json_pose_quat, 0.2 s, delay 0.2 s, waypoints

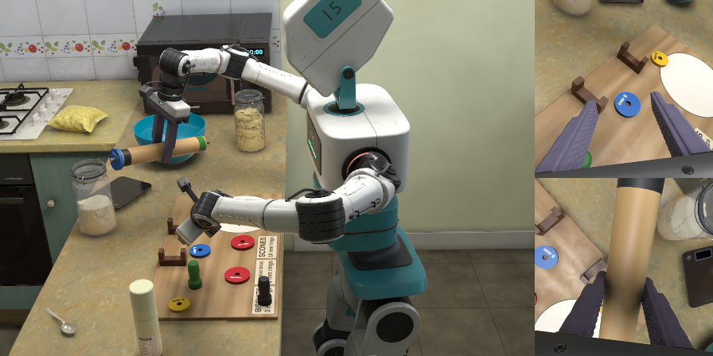R 532 -122 250, 23 -4 -97, 53 -84 16, 43. L 460 88 140, 18 -75 -64, -75 -52 40, 68. Base. Camera 413 1594 1074, -8 -88 -47, -99 11 -4
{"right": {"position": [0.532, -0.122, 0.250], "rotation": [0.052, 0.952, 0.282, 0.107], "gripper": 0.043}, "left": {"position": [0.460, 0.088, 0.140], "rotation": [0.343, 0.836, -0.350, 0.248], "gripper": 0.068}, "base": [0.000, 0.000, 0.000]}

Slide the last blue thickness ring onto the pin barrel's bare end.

{"right": {"position": [0.533, -0.170, 0.280], "rotation": [0.042, 0.990, 0.100, 0.090], "gripper": 0.033}, "left": {"position": [0.455, 0.048, 0.130], "rotation": [0.161, 0.845, -0.488, 0.151]}}
